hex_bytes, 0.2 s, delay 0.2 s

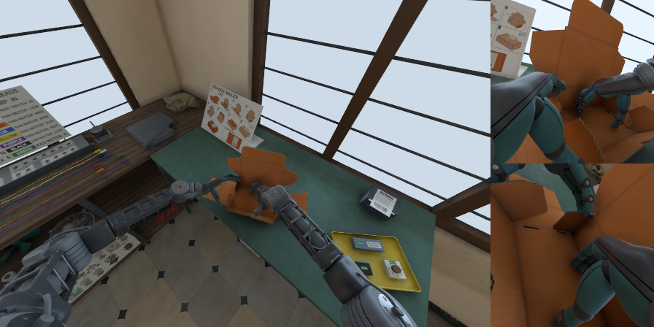R 63 710 376, 10 99 6, -48 -1 88, 81, tips 13 -1 124, 21 95 125, 4 94 125, -12 95 121. L -64 666 377, 78 56 -28, -48 24 -84, 96, tips 15 30 113, 21 -123 113, 6 -125 114, -14 -125 110. Base. Camera 726, 0 76 65, 100 0 0

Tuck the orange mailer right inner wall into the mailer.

8008008008008008002F880080080080080080080080080080080080082D7E785390C7AD7450007FE7D18218018508308188308287FC833823800800800
